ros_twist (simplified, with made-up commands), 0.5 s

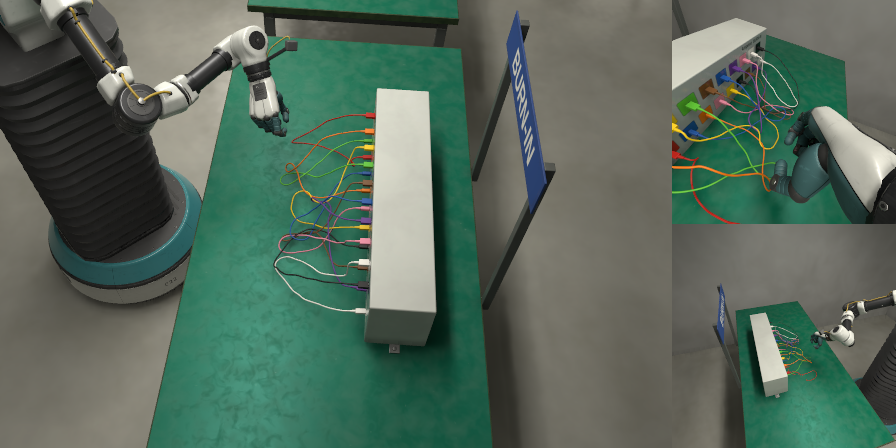R 319 -597 176, 29 -28 -91, -69 -73 0, 12, tips 17 28 107, 17 66 107, 6 43 74, -10 40 67, -22 39 59. Base. Camera -325 -1506 1344, 39 42 -82, 77 -64 3

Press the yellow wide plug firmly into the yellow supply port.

twist: {linear: {x: 0.010, y: -0.006, z: -0.007}, angular: {x: 0.01, y: 0.01, z: 0.00}}
gripper: {position: 0.012}
thumb: {thumb_x: 0.000, thumb_y: 0.000, thumb_z: 0.000}
index: {index_x: 0.000, index_y: 0.000, index_z: 0.000}
middle: {middle_x: 0.000, middle_y: 0.000, middle_z: 0.000}
ring: {ring_x: 0.000, ring_y: 0.000, ring_z: 0.000}
little: {little_x: 0.000, little_y: 0.000, little_z: 0.000}
cmd_vel: {linear: {x: -0.003, y: 0.003}, angular: {z: 0.000}}
